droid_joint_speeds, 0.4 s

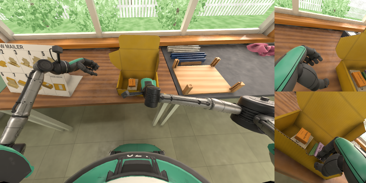R joints 57 38 -82 124 5 -87 83, 449 -41 852, 23 -1 -97, 97 0 23, 2, tips 16 34 124, 21 51 126, 4 51 124, -13 52 121, -28 51 109. L joints 17 40 0 101 72 -60 30, 549 247 922, 7 -75 -66, -99 -13 4, 52, tips 15 -13 124, 21 -80 126, 4 -80 125, -12 -81 121, -27 -83 109. Torso joints 253. Base. Head 0 48. Camera 127 0 1295, 58 0 -82, 0 -100 0

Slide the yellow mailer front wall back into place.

[0.18, -0.11, 0.25, 0.00, 0.49, -0.11, -0.31, 0.75, -0.002, -0.027, 0.001, -0.001, 0.033, 0.000, -0.001, 0.030, 0.002, 0.000, 0.028, 0.000, 0.000, 0.033, 0.000, 0.72, -0.28, -0.44, -0.75, -0.09, -0.04, -0.19, 0.46, 0.000, 0.000, 0.000, 0.000, 0.000, 0.000, 0.000, 0.000, 0.000, 0.000, 0.000, 0.000, 0.000, 0.000, 0.000, 0.000, 0.000, 0.000, 0.000, 0.00, 0.00]
